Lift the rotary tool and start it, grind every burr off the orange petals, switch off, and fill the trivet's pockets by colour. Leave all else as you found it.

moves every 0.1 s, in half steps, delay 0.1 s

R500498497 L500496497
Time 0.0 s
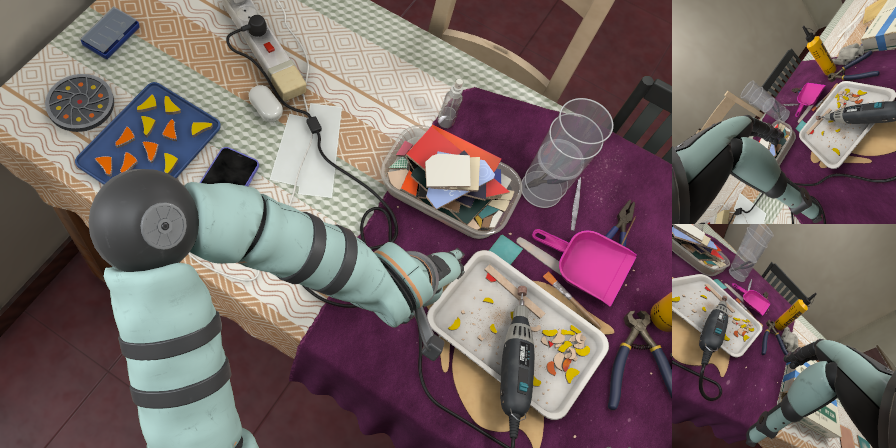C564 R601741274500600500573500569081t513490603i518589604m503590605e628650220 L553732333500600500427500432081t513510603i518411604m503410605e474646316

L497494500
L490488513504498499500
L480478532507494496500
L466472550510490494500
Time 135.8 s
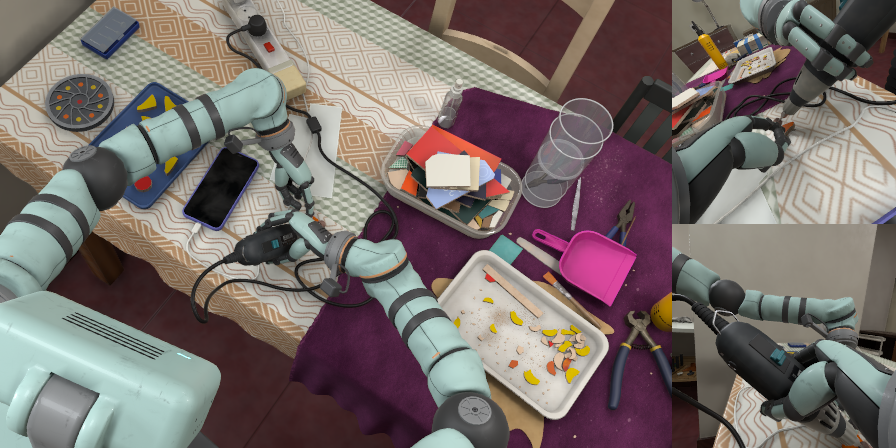C564 R496769367422563494464465587027t512514605i517557607m502551605e560725287 L503786395477592469409491541000t528434579i524408602m505467554e435738377

R500496503
R500496503500502500500
hold
hold
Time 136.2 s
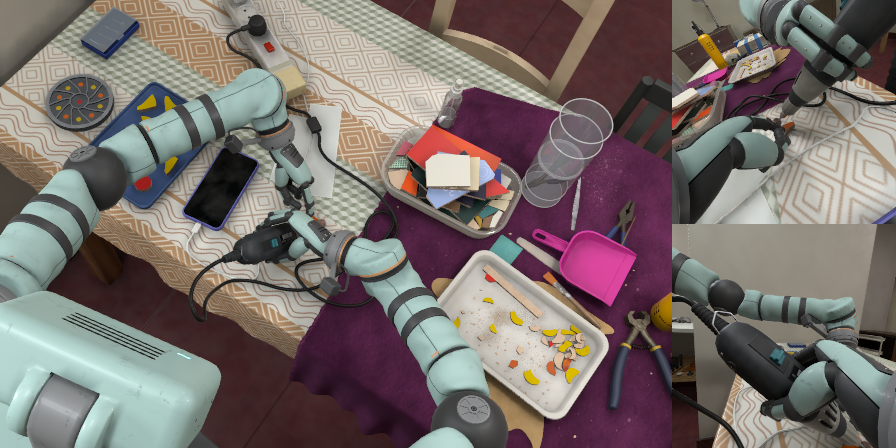C564 R496769368422563494465465587027t512514605i517557607m502551605e560725287 L503786395477592469409491541000t528434579i524408602m505467554e435738377

hold
Li493514503
R501496502
R500496503499502498500
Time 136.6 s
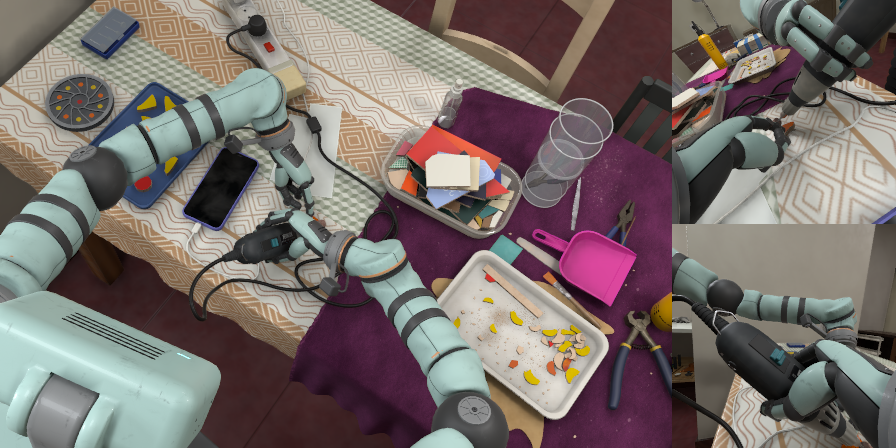C564 R496769368422563494465465587027t512514605i517557607m502551605e560725287 L503786395477592469409491541000t528434579i524408602m505467554e435738377

hold
Li493514503
hold
R501496502
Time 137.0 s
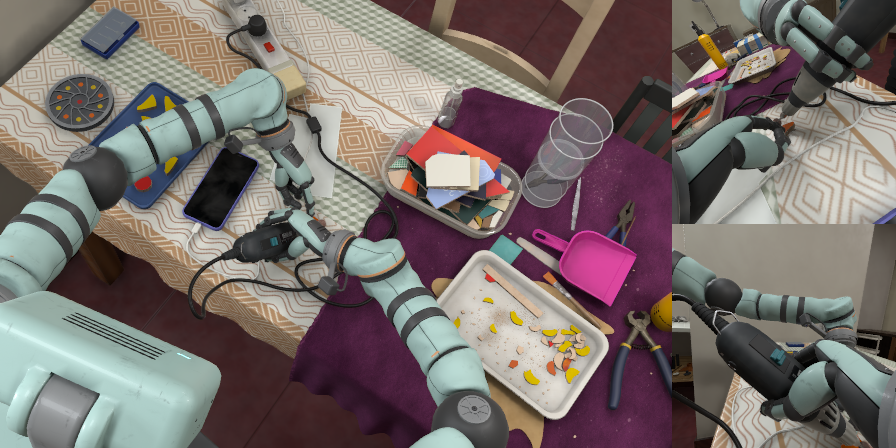C564 R496769368423563495466466588027t512514605i517557607m502551605e560725287 L503786395477592469409491541000t528434579i524408602m505467554e435738377

R501496502500502500500 Li493515504
hold
hold
R500496503
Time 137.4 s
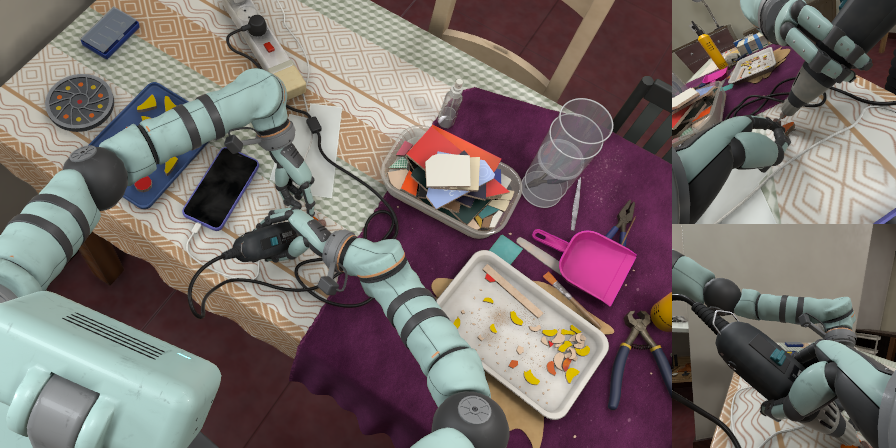C564 R496769368422563495467465588027t512514605i517557607m502551605e560725287 L503786395477592469409491541000t528434579i524408602m505467554e435738377

hold
R501496502500502500500
hold
hold
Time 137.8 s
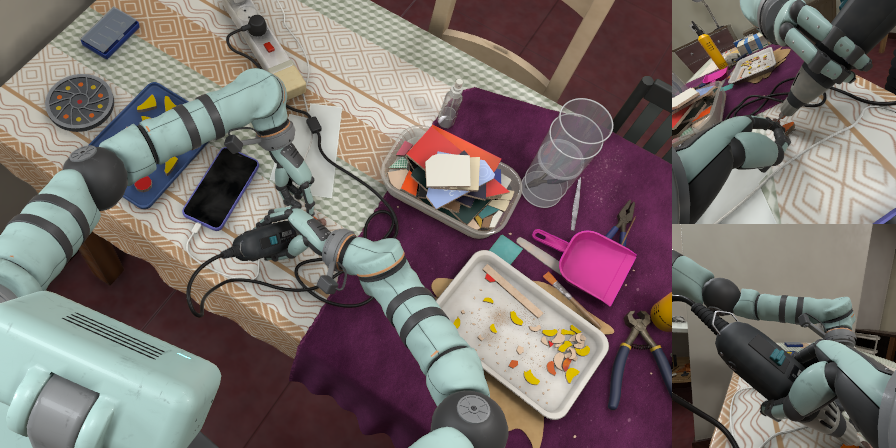C564 R496769369422563496468465588027t512514605i517557607m502551605e560725287 L503786395477592469409491541000t528434579i524408602m505467554e435738377

R501498502
hold
hold
R500496500
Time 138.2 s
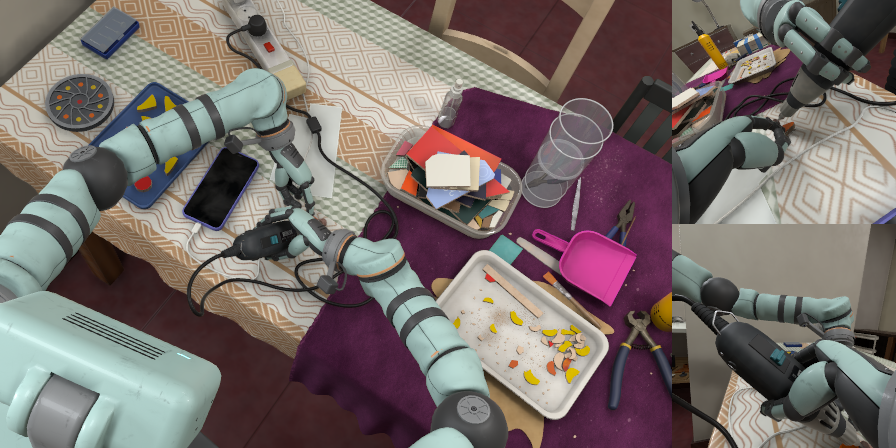C564 R496769369422563496468465588027t512514605i517557607m502551605e560725287 L503786395477592469409491541000t528434579i524408602m505467554e435738377

Li493514504
hold
hold
hold
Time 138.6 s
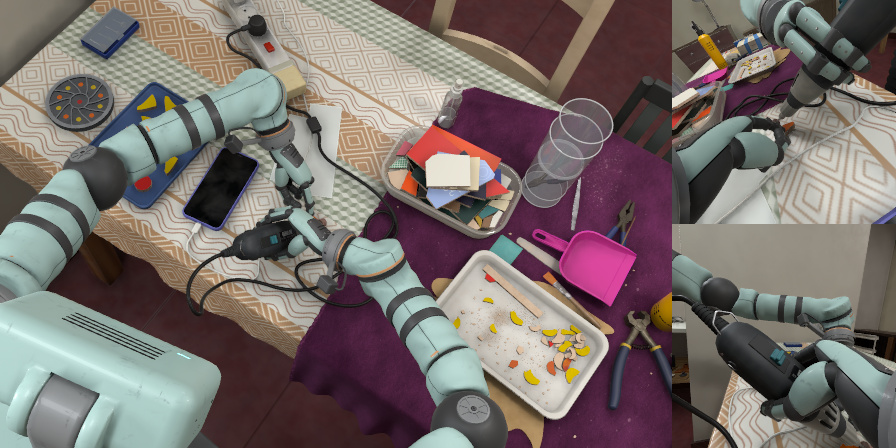C564 R496769369422563496468465588027t512514605i517557607m502551605e560725287 L503786395477592469409491541000t528434579i524408602m505467554e435738377

hold
R501496502
Li493514503
hold
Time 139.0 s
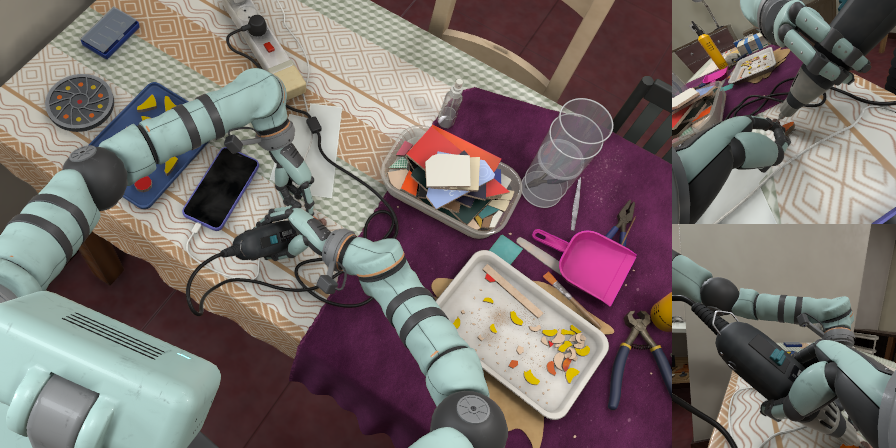C564 R496769369422563496468465588027t512514605i517557607m502551605e560725287 L503786395477592469409491541000t528434579i524408602m505467554e435738377

hold
hold
hold
R501496502
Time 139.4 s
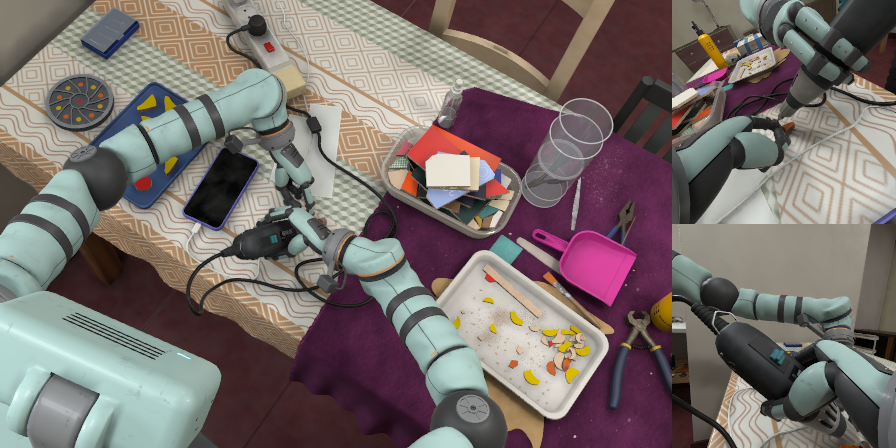C564 R496769369422563496468465588027t512514605i517557607m502551605e560725287 L503786395477592469409491541000t528434579i524408602m505467554e435738377

hold
hold
hold
hold
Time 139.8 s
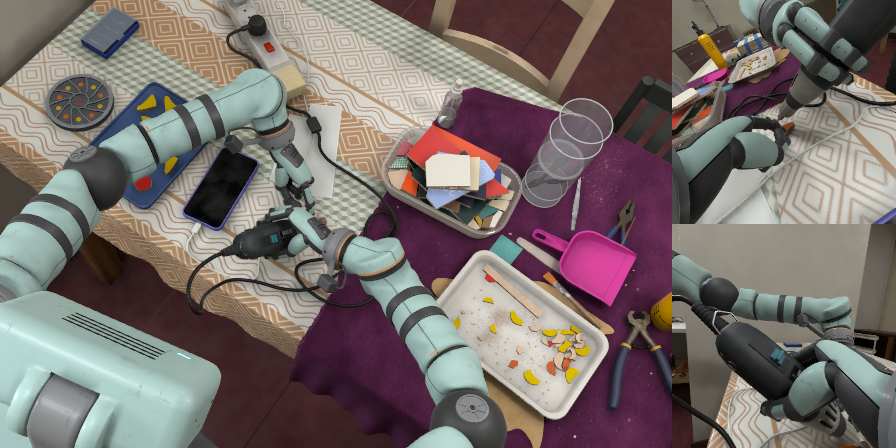C564 R496769369422563496468465588027t512514605i517557607m502551605e560725288 L503786395477592469409491541000t528434579i524408602m505467554e435738377

hold
R501496502
hold
hold
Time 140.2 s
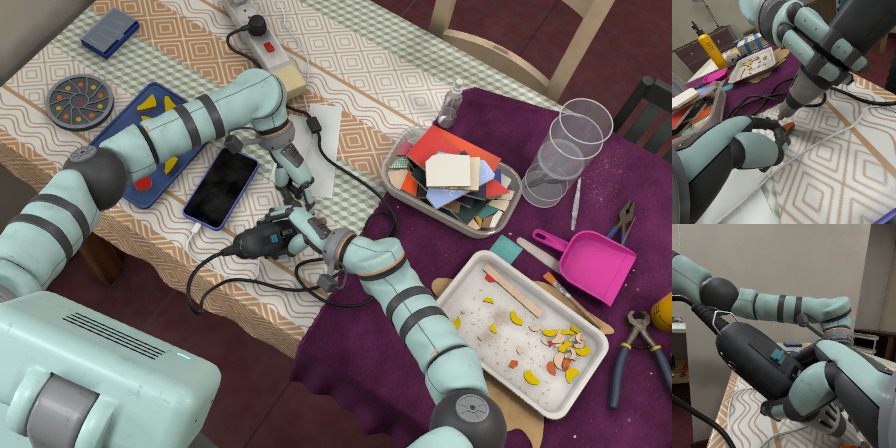C564 R496769370422563496468465588027t512514605i517557607m502551605e560725288 L503786395477592469409491541000t528434579i524408602m505467554e435738377

hold
R503498500
hold
R501496502
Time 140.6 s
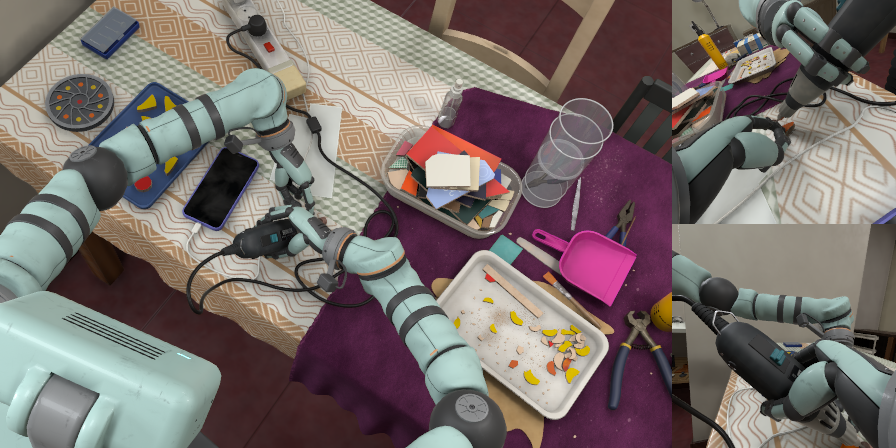C564 R496769370422563496468465588027t512514605i517557607m502551605e560725288 L503786395477592469409491541000t528434579i524408602m505467554e435738377

hold
hold
hold
Li493513504
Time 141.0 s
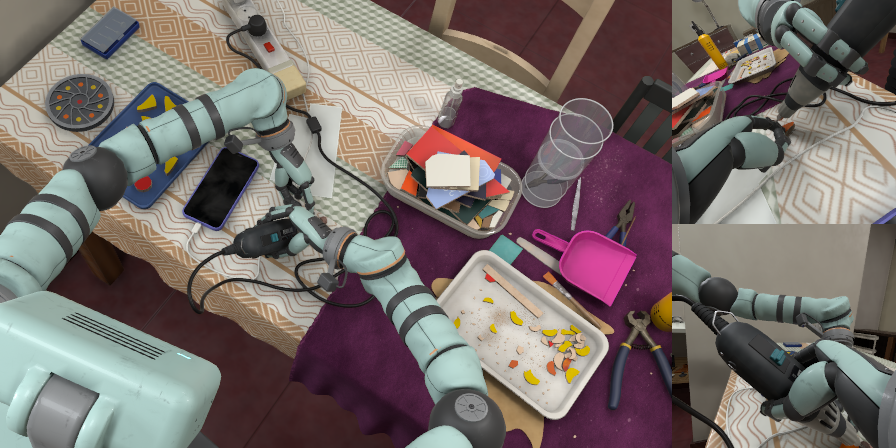C564 R496769370422563496468465588027t512514605i517557607m502551605e559725288 L503786395477592469409491541000t528434579i524408602m505467554e435738377

R504494499
R507490499
R515484496
R522478486 Li493513503
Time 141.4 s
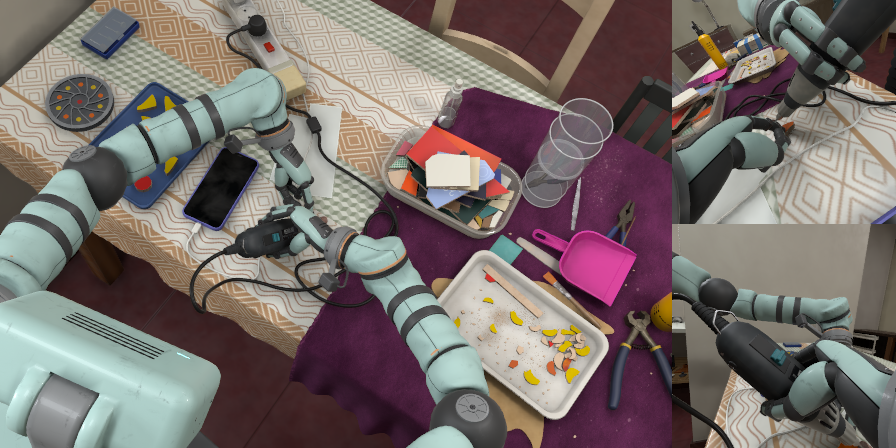C564 R497768370422563496468465588027t512514605i517557607m502551605e560725288 L502786395477592469409491541000t528434579i524408602m505467554e435738377

R534472469496500498500 Li493512503
R545466451495498497500 L495516497
R552462438496496495500 L495508497i493513503
R557460431493496495500 L495498497
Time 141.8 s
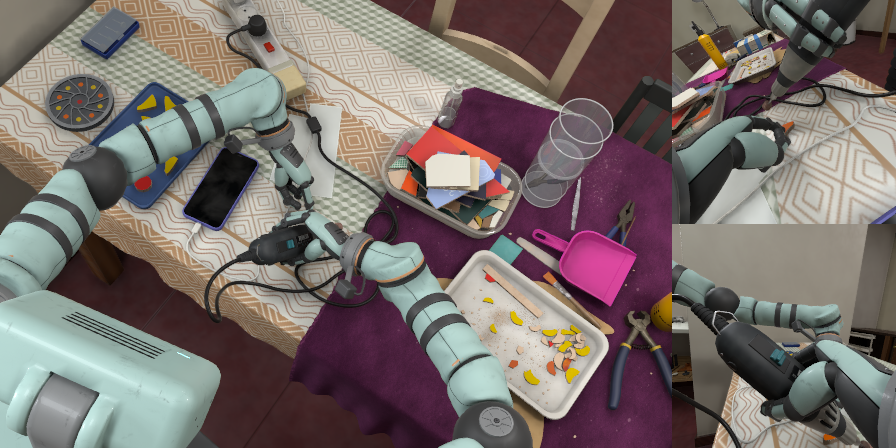C564 R505762362423564495467468589027t512514605i517557607m502551605e569716278 L502786395477592469410491542000t528434579i524407602m505467554e434738377

R557460428492496494500 L496484495508494509500
R556458427493496495500 L499474496508484506500
R554458428493494495500 L504476492511470504500i499503501
R550462432493494495500 L507484486514456504500i504493499
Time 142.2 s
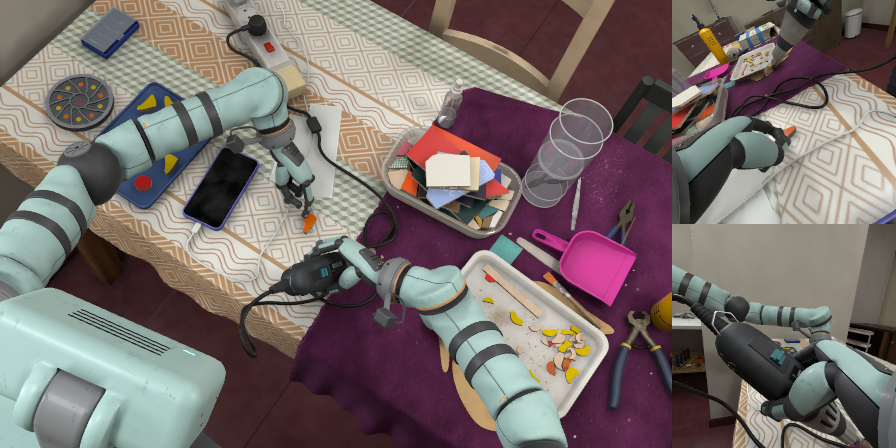C564 R516756348426566491464472589027t512514605i517557607m502551605e576707267 L503784395475592471408487536000t528434579i518419605m505467554e431737379

R537470448496496495500 L510490487515450503500i505491498
R524480466497498497500 L511494488516448500500i505492498
R513490484 L511494488516448500500i503494498
R503494495497498500500 L511494488516448500500
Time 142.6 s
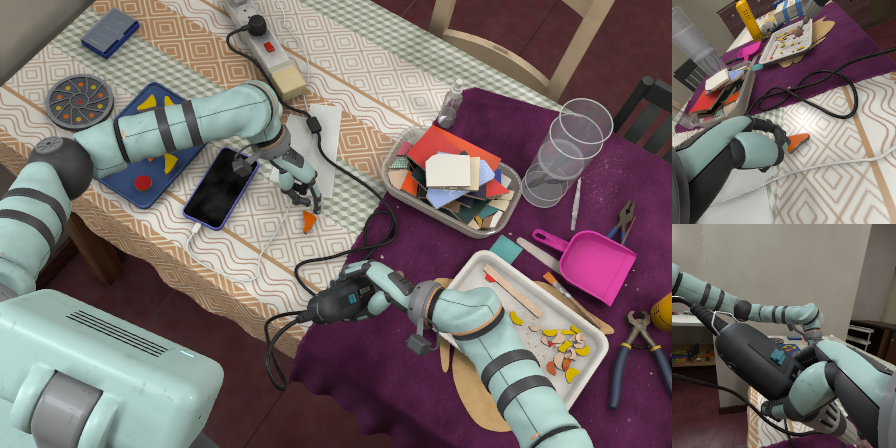C564 R525750337428568487462476589027t512514605i517557607m502551605e580700256 L505781392485596475402483495000t528434579i523410603m505467554e419737380

R499496498 L512494487516446500500
L512494487514446501500
L512494487516448500500
L512494487516448500500
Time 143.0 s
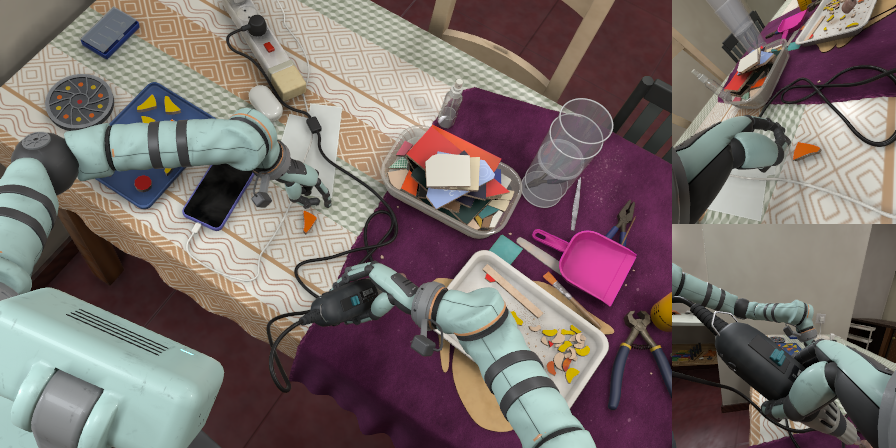C564 R525750337428568486461477589027t512514605i517557607m502551605e580699256 L508781390492598481410485459000t528434579i524408602m505467554e417736381

L511492485514448498500
L514492486516448500500
L514494486516446500500
L514494486516448500500
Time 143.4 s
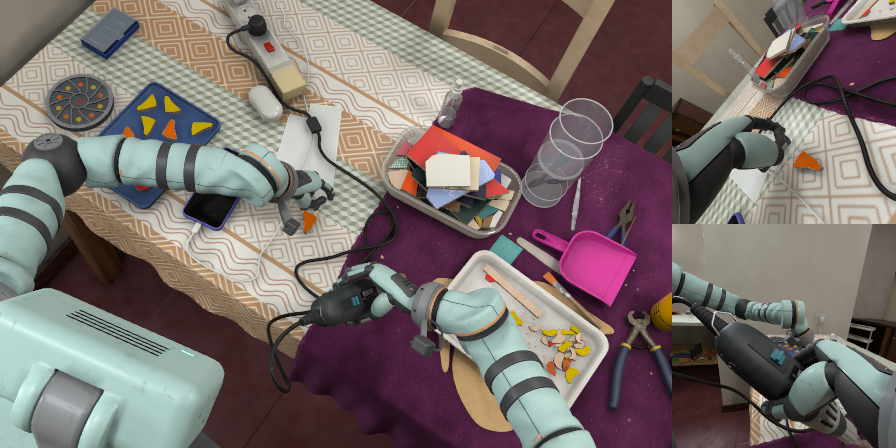C564 R525750336428568486461477589027t512514605i517557607m502551605e580699256 L512780388499600492437493423000t528434579i524408602m505467554e424737380

L511494488513458500500
L506494492508470501500
L502496496504484499500
hold
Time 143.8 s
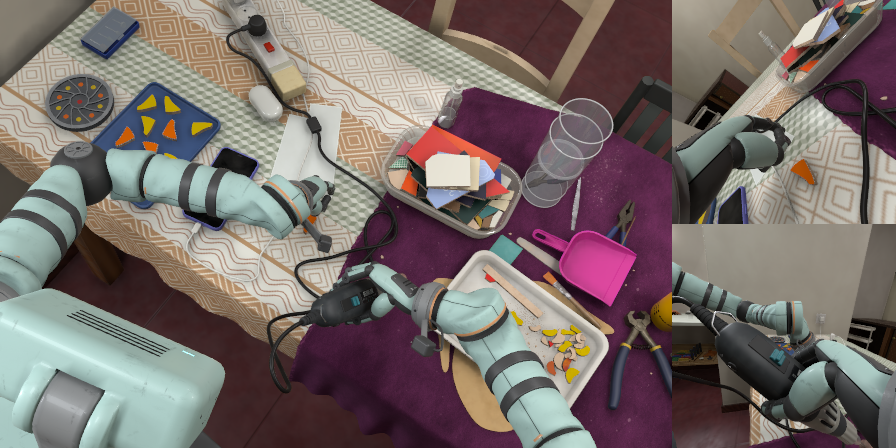C564 R525750336428568486461477589027t512514605i517557607m502551605e580699256 L514779386500600500461500408000t528434579i524408602m505467554e431739378

L497498497500500500500
hold
hold
hold
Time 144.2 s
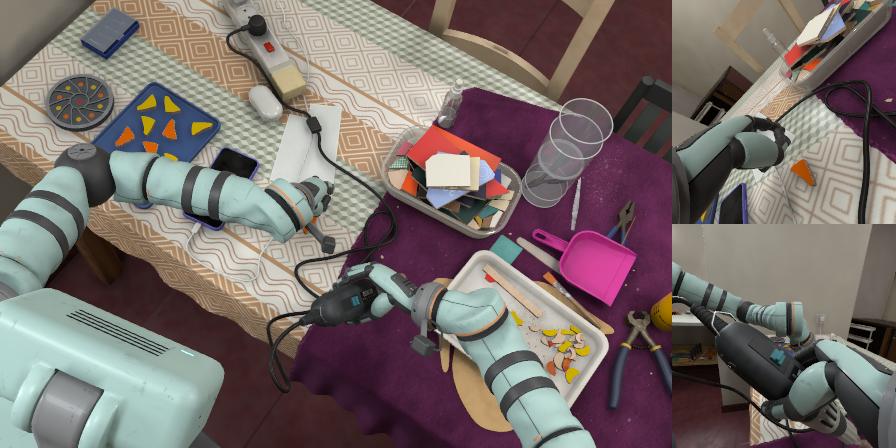C564 R525750336428568486461477589027t512514605i517557607m502551605e580700256 L514779386500600500461500408000t528434579i524408602m505467554e431739378

R497496497
L497498497
hold
L499498498
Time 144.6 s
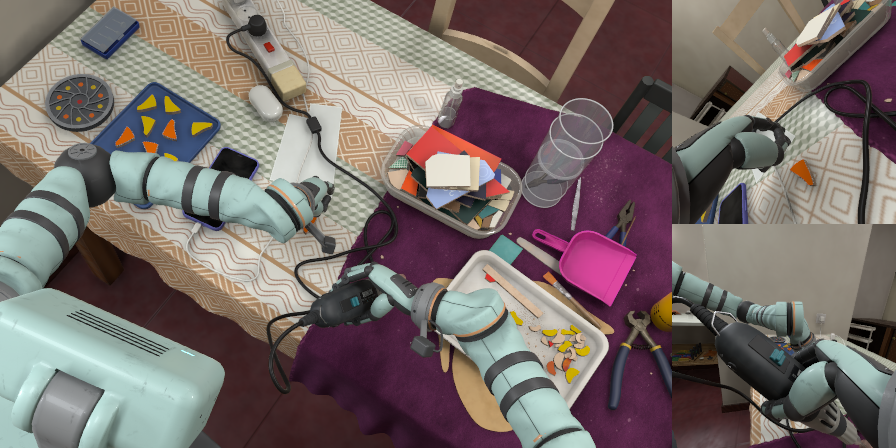C564 R525750336428568486461477589027t512514605i517557607m502551605e580700256 L514779386500600500461500408000t528434579i524408602m505467554e431739378

hold
hold
L504496505500492500500
L512496514500484500500
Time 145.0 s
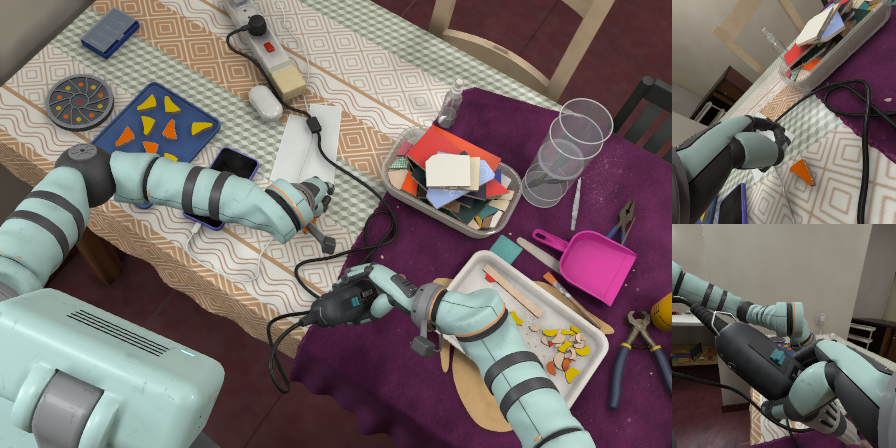C564 R525750336428568486461477589027t512514605i517557607m502551605e580700256 L515779386500600500462500408000t528434579i524408602m505467554e432739378

L522496526500474500500
L530496532500466500500
L526496528500470500500
L517496520502480499500
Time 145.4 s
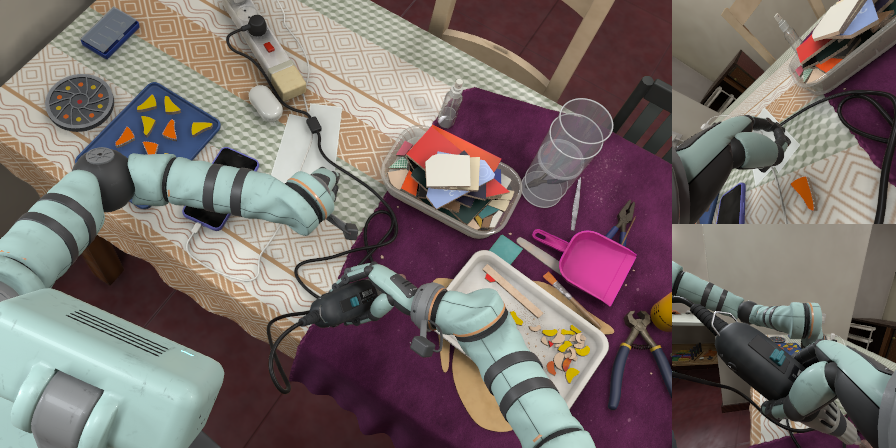C564 R525750336428568486461477589027t512514605i517557607m502551605e580700256 L519779391500600499479499402000t528434579i524408602m505467554e439738376

L506496510502490499500
hold
hold
hold
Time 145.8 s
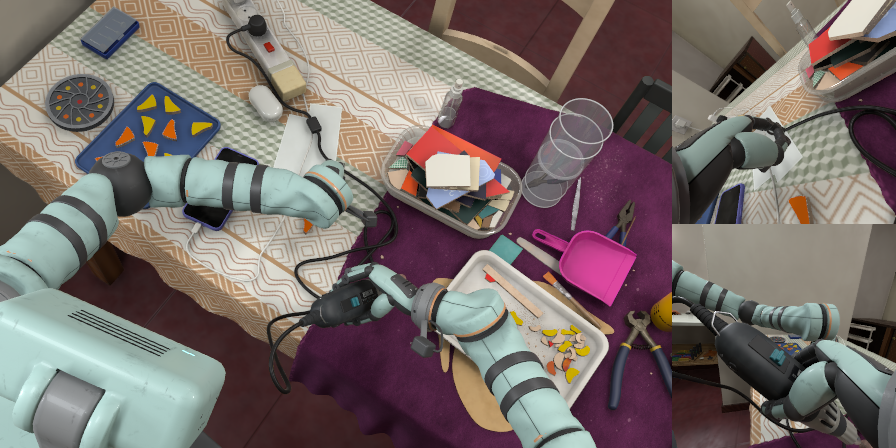C564 R525750336428568486461477589027t512514605i517557607m502551605e580700256 L522779394500600500488500401000t528434579i524408602m505467554e443738374

hold
hold
hold
hold
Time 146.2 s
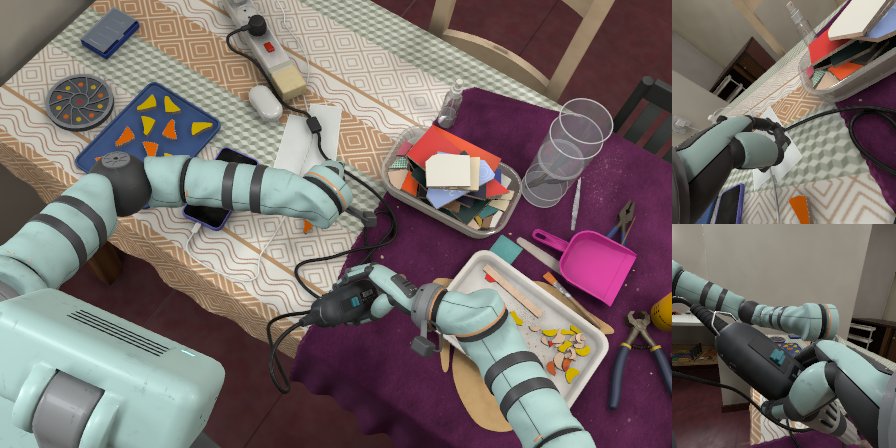C564 R525750336428568486461477589027t512514605i517557607m502551605e580700256 L522779394500600500488500401000t528434579i524408602m505467554e443738374

hold
hold
hold
hold
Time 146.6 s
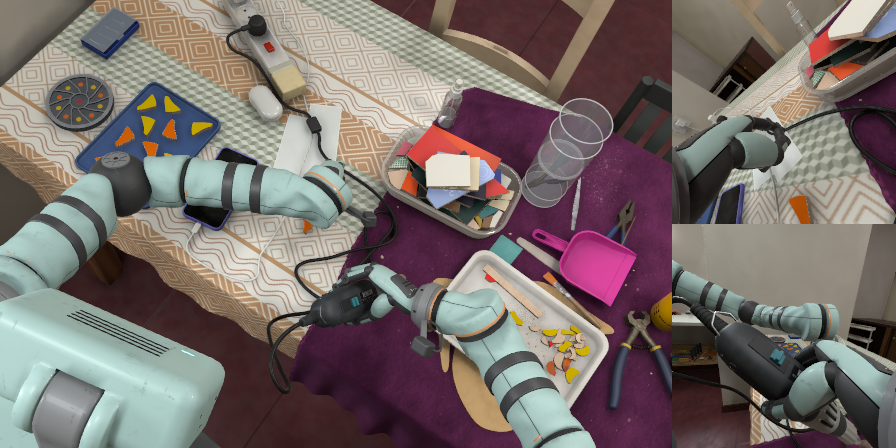C564 R525750336428568486461477589027t512514605i517557607m502551605e580700256 L522779394500600500488500401000t528434579i524408602m505467554e443738374

hold
hold
hold
hold
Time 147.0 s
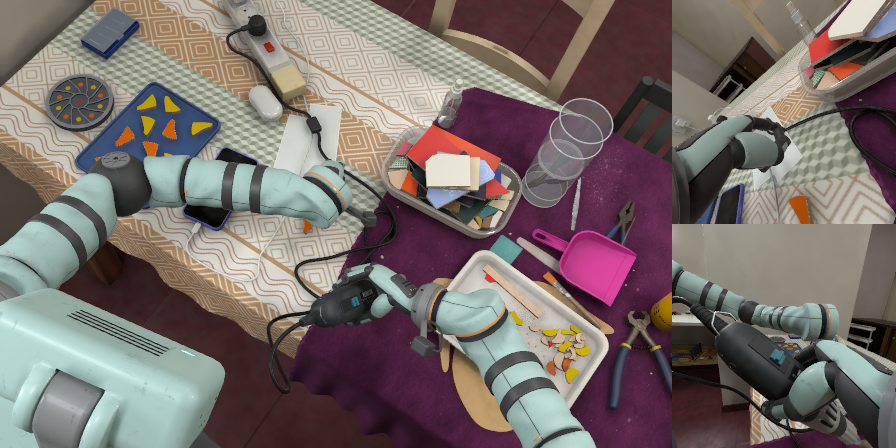C564 R525750336428568486461477589027t512514605i517557607m502551605e580700256 L522779394500600500488500401000t528434579i524408602m505467554e443738374

hold
hold
hold
hold
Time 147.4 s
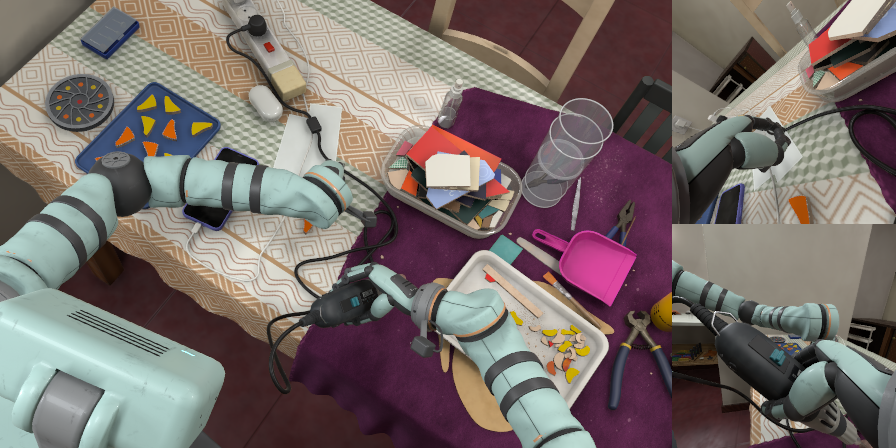C564 R525750336428568486461477589027t512514605i517557607m502551605e580700256 L522779394500600500488500401000t528434579i524408602m505467554e443738374

hold
hold
hold
hold
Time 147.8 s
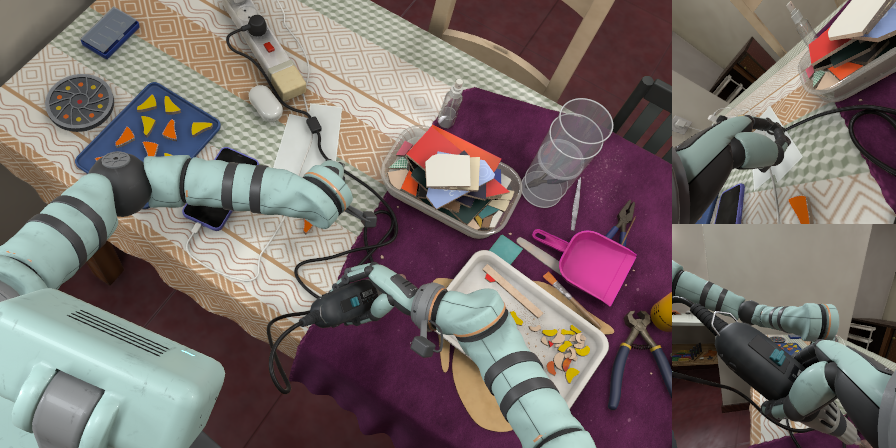C564 R525750336428568486461477589027t512514605i517557607m502551605e580700256 L522779394500600500488500401000t528434579i524408602m505467554e443738374

hold
hold
hold
hold
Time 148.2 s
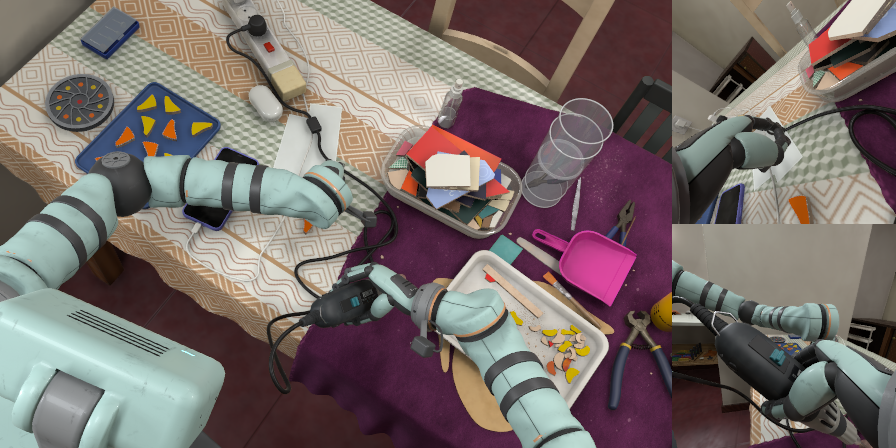C564 R525750336428568486461477589027t512514605i517557607m502551605e580700256 L522779394500600500488500401000t528434579i524408602m505467554e443738374

hold
hold
hold
hold
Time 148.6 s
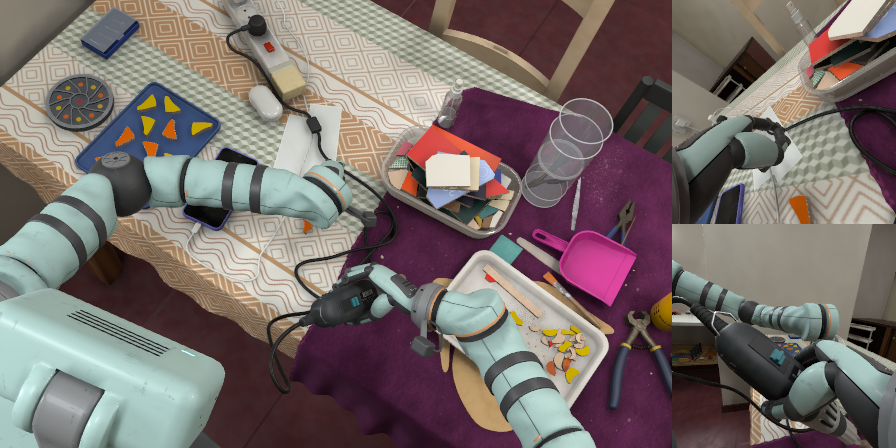C564 R525750336428568486461477589027t512514605i517557607m502551605e580700256 L522779394500600500488500401000t528434579i524408602m505467554e443738374

hold
hold
hold
hold
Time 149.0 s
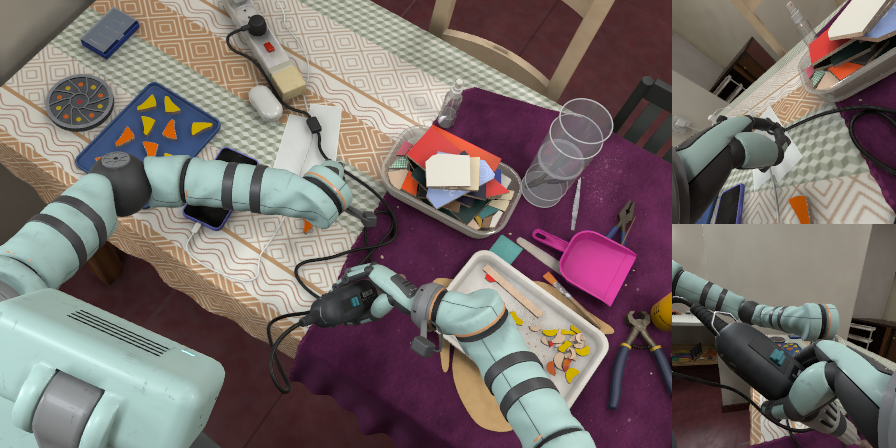C564 R525750336428568486461477589027t512514605i517557607m502551605e580700256 L522779394500600500488500401000t528434579i524408602m505467554e443738374

hold
hold
hold
hold
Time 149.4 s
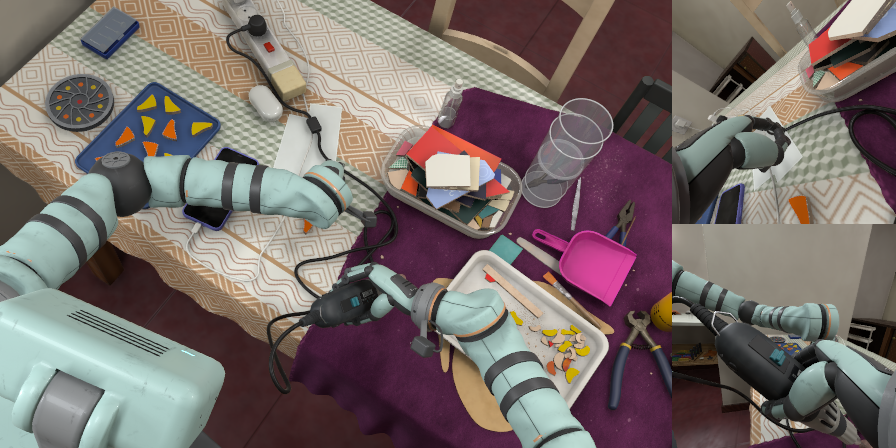C564 R525750336428568486461477589027t512514605i517557607m502551605e580700256 L522779394500600500488500401000t528434579i524408602m505467554e443738374

hold
hold
hold
hold
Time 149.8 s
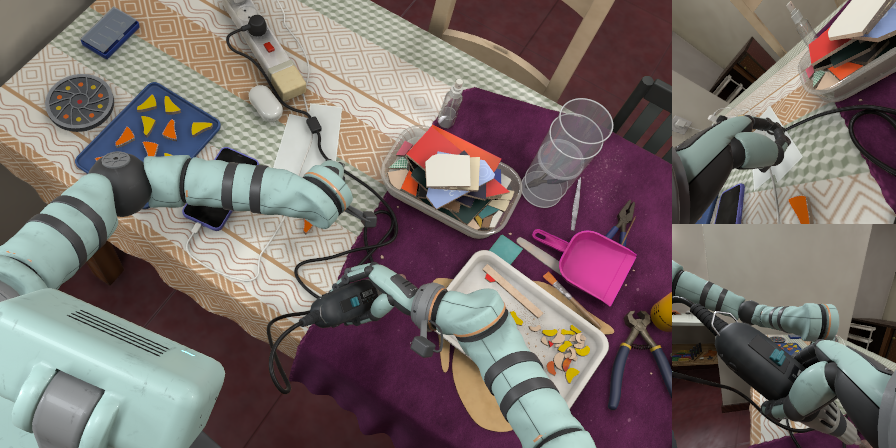C564 R525750336428568486461477589027t512514605i517557607m502551605e580700256 L522779394500600500488500401000t528434579i524408602m505467554e443738374

hold
L494496500500506500500
L490498498497516500500
L483498499492530499500
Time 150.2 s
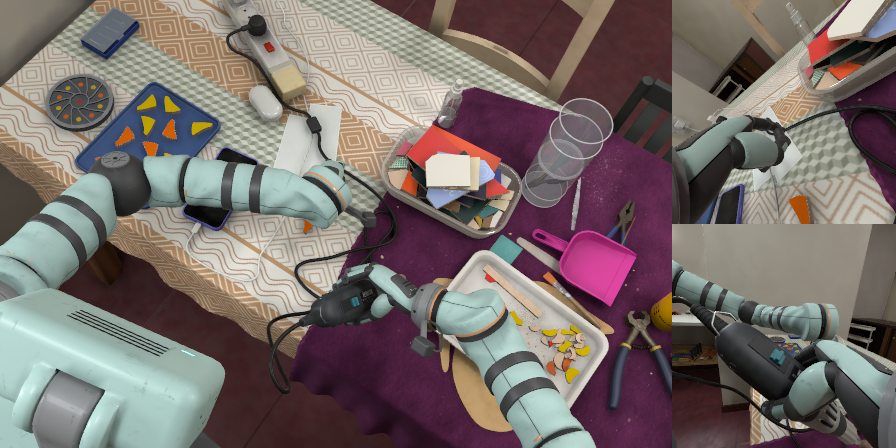C564 R525750336428568486461477589027t512514605i517557607m502551605e580700256 L522779394500600500486500401000t528434579i524408602m505467554e443738375

L479498500487544498500
L476498502486550496500
L476498502486552496500
L474498501486552496500
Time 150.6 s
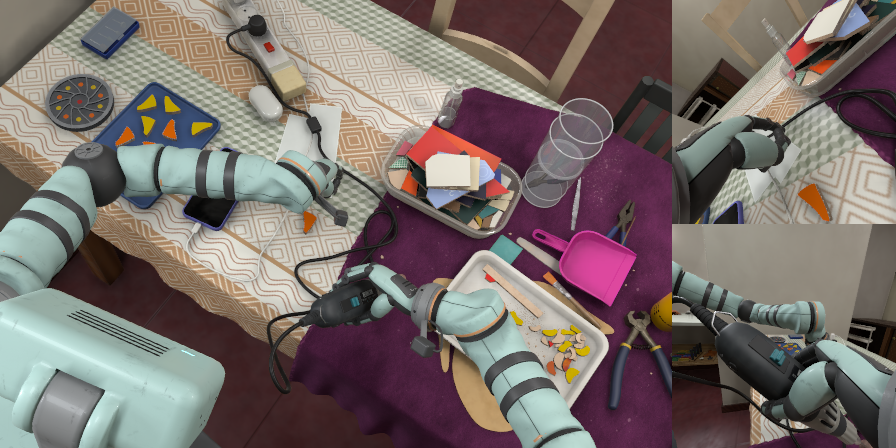C564 R525750336428568486461477589027t512514605i517557607m502551605e580700256 L518780394500600492458493410000t528434579i524408602m505467554e432737378

L474500501485554497500
L477500501485554497500
L477500501485554494500
L474498501486554496500
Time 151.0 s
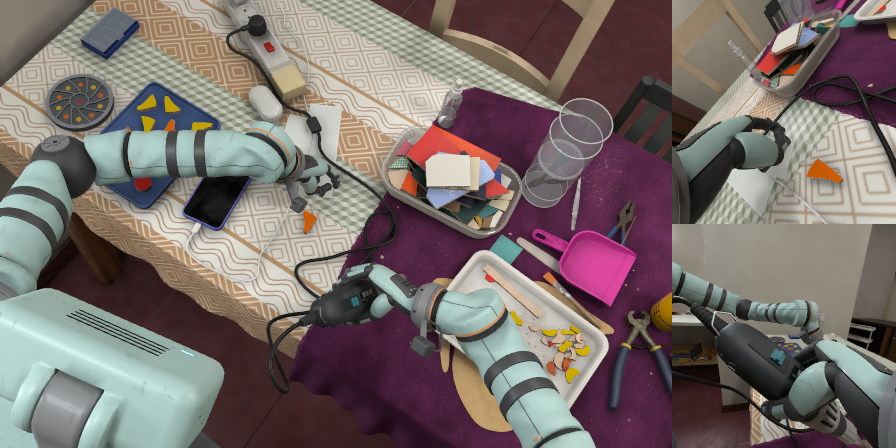C564 R525750336428568486461477589027t512514605i517557607m502551605e580700256 L513780394497598481426485435000t528434579i524408602m505467554e422737380

L476498499486554496500
L477500501485552497500
L477500501486552499500
L477498498487554498500
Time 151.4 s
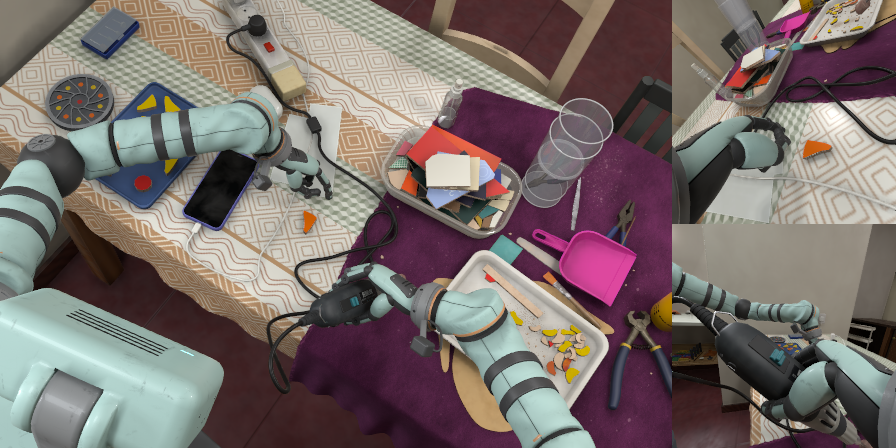C564 R525750336428568486461477589027t512514605i517557607m502551605e580700256 L507781395489595472405482476000t528434579i524408602m505467554e420737380

L477500498486554496500
L479500500486552496500
L480498498487548498500
L485498497492536499500
